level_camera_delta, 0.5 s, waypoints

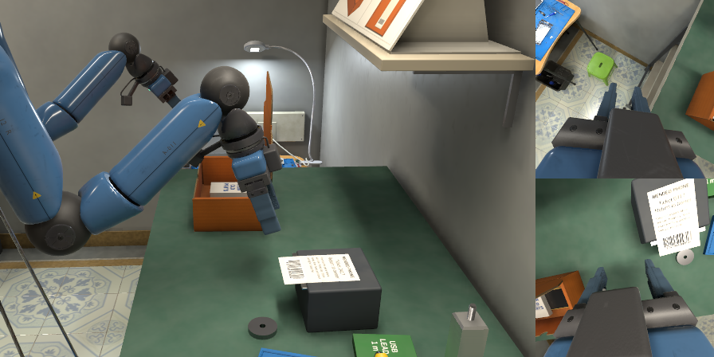R 10 426 837, 32 95 1, 0 1 -100, 70. L -216 422 1416, 57 78 26, 40 0 -91, 30. Base. Camera 542, 1 40 92, 100 -1 0

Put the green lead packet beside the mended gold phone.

R623503356500503504500 L500500500 B500500500
